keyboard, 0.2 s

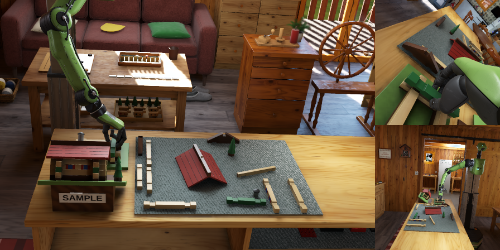R -213 971 1555, -1 99 -13, 100 2 9, 13, tips 15 32 124, 24 61 125, 6 61 125, -10 42 56. Base. Camera 1036, 4 49 87, 100 -8 0

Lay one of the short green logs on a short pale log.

> f4 w1 l1 x13
